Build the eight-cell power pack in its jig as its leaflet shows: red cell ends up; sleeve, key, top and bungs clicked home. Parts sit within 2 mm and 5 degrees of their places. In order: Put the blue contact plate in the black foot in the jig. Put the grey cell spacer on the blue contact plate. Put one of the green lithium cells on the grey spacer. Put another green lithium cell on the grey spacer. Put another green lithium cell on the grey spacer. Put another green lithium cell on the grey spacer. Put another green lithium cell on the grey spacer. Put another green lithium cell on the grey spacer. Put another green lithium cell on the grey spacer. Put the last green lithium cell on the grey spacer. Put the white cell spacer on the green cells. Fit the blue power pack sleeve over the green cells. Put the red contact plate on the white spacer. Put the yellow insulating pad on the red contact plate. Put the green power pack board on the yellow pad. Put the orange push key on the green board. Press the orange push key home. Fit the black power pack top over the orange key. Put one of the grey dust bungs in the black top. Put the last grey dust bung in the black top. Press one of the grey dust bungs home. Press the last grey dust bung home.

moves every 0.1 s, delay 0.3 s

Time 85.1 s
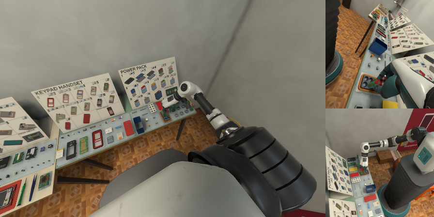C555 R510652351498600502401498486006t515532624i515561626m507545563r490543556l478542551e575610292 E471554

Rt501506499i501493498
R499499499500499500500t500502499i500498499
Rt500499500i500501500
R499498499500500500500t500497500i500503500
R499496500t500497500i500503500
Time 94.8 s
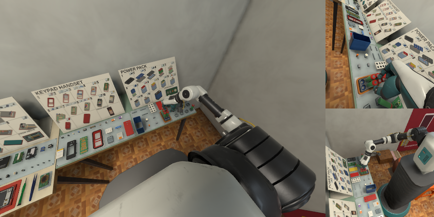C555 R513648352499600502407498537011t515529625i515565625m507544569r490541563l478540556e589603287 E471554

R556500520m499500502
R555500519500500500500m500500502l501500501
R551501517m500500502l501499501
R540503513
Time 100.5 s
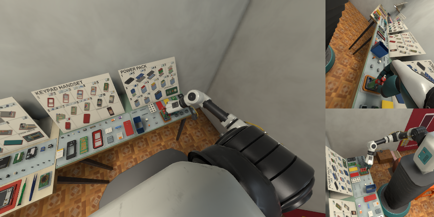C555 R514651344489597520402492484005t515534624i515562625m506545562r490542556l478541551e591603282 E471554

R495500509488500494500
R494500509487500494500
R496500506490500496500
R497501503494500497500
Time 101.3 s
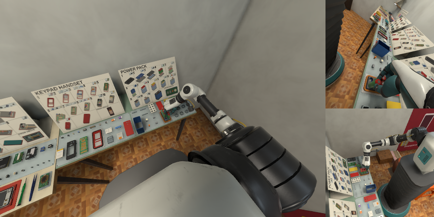C555 R513652346497600502401497485005t515534624i515562625m506545562r490542556l478541551e580609289 E471554

Rt500506498i501493498r500501500
Rt500502499i500498499
Rt500499500i500501500r500499500
Rt500497500i500504500r500499500
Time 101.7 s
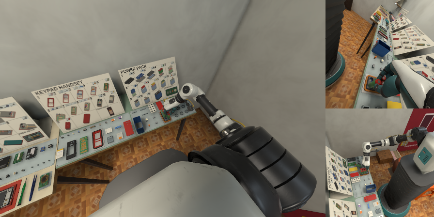C555 R512652347498600501401498485005t515534624i515562625m506545562r490542556l478541551e579609289 E471554

R500497500i500503500
R500494500
R499489499t500497500i500499500m500499504r500500503l500500502
R500487501500501500500t500498500m500498507r500499503l500499503
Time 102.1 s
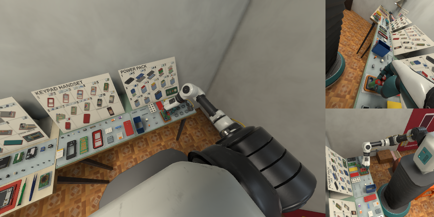C555 R512652346498600501401498485008t515532624i515565625m506545562r490542556l478541551e579609289 E471554

R504488509498504500500m500498508r500499507l501498506
R508493520495508500500m500498505l500499504
R512500532492512500500m500499503
R516506540490515500500m500500502r499500502l500500502
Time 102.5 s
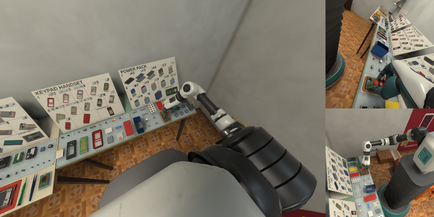C555 R513649347498600501401498486010t515529624i515565625m507543567r491541559l478541553e580608290 E471554

R518511544490517500500m500500502r499500502
R519514544490517500500
R518516543490517499500m500501502r500500502l500500502
R518516541491516499500
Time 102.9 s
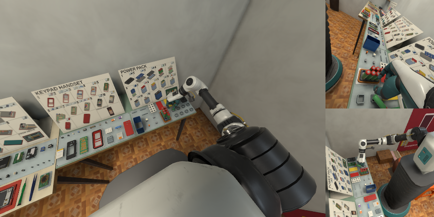C555 R518650359496599490400497502010t515529624i515565625m507542571r490541564l478540557e577606296 E471554

R513514531493512499500l501500501
R509512520496508499500
R504507509498504499500
R501502502
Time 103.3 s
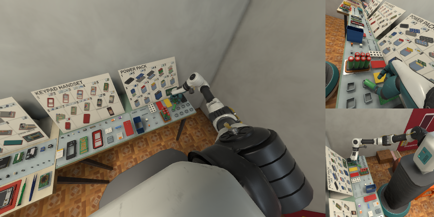C555 R525656375493597477403499525010t515529624i516565625m507543573r490541566l478540559e568602307 E471554

hold
hold
R500498499501500500500
Rt500497500i499503500
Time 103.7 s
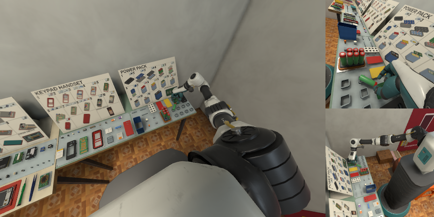C555 R527659379492596474404500529010t515529624i516565625m507543574r490541566l479540559e564599312 E471554

R499500498
R499503497
R498509495i500501500
R499512495
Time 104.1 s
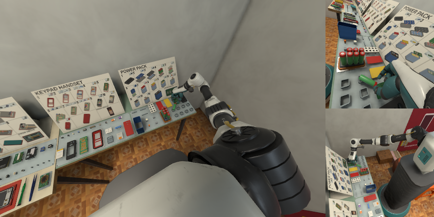C555 R527659379492597475404500529012t515528624i515566625m507543574r490541566l479540559e564599312 E471554

R498513495
R499510496
hold
R500501497
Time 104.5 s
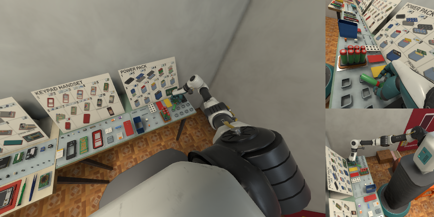C555 R526663378492597475404500529014t515526624i515567625m507543574r490541566l479540559e563600311 E471554

hold
R499498498
hold
Rt500505500i500495500
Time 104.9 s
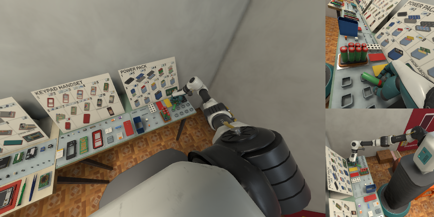C555 R526666377492597475404500529014t515526624i515567625m507543574r490541566l479540559e562601311 E471554

hold
Rt500505500i500495500
Rt500505500i500495500
Rt500504500i500495500
Rt500501500i500499500
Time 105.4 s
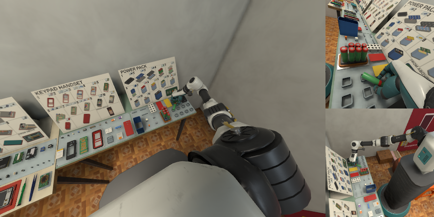C555 R526666377492597475404500529008t515530624i515563625m507543574r490541566l479540559e562601311 E471554

Rt501505498i501495498r500500499
Rt501509497i501491497m500500497r500500497l500500498
Rt502512496i502489496
Rt501511497m500500497r500500497l501500497
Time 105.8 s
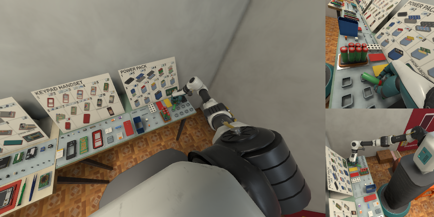C555 R526666377492597475404500529006t515531625i515562626m507543574r490541566l479540559e562601311 E471554

R500497499t501511497i502489497m500500497r500500497
R500495499m500500497l501501498
R500492499m500500497r500500497l500500498
R499488498m500500497l500500498
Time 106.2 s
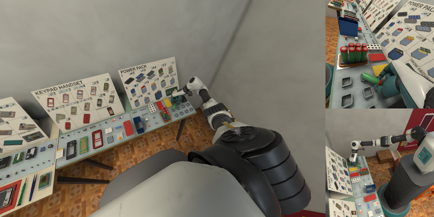C555 R526666377492597475404500529005t515532624i516561625m507543571r490541563l479540557e562601311 E471554

R499483498
R500479499m500500497r500501497l500501498
R500479498504498499500
R499482495509494498500
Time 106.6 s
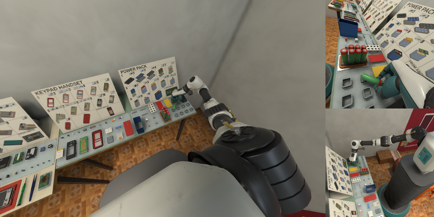C555 R526663377492597475404500529005t515532624i516560626m507543567r490540560l479540554e563601310 E471554

R499486492514490497500m500501498r500501498l500501498
R500487490516488496500
R501489488517488497500
R501490487517488498500m500501499r499501499
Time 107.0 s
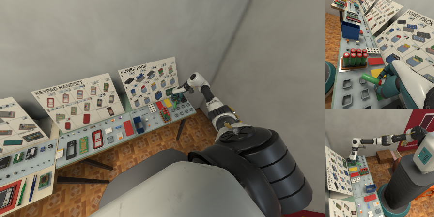C555 R526657377495598482403500525005t515532624i516560626m507543565r490541558l479541552e568601308 E471554

R502492486517488499500
R503493485517488499500
R503494483517488500500
R504495483517489500500
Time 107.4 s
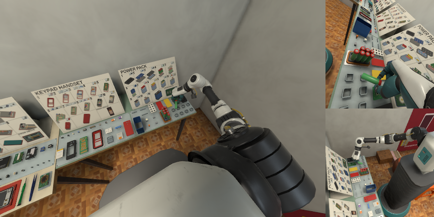C555 R527653374500600505400500509005t515532624i516560626m507545563r490542556l478542551e576603301 E471554

R504496483517489501500
R504497484517488502500
R503498485517488503500
R503499486517488504500
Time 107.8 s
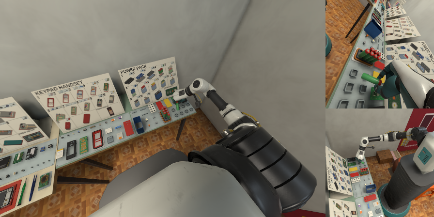C555 R528651369498596528400500493006t515532624i516560626m507545563r489542556l478542551e587601293 E471554

R503500487517488504500
R504500489517488504500
R503501491516488505500
R503501493516488506500
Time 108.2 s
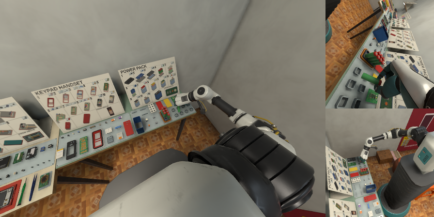C555 R529651364488587548403499477006t515532624i516560626m507545563r489542556l478542551e596596285 E471554

R502501496513491505500
R500500498508495502500
R499499500t502511497i501489496r500501500
hold
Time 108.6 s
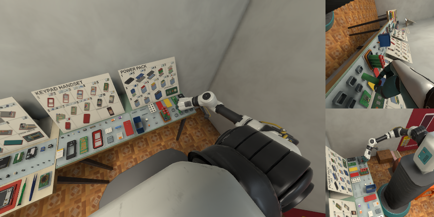C555 R530651361474574562407499462006t515532624i516560626m507545563r489542556l478542551e601594279 E471554

hold
R498500499506500503500
R498502498512500506500
R499505497516500508500
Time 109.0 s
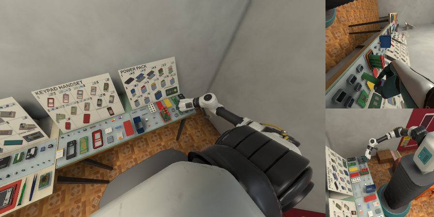C555 R531651361471570565408500460006t515532624i516560625m507545563r490543556l478542551e602594277 E471554

R500505498518500509500
R500506498519500509500
R500505499519501509500
R500505499518501508500
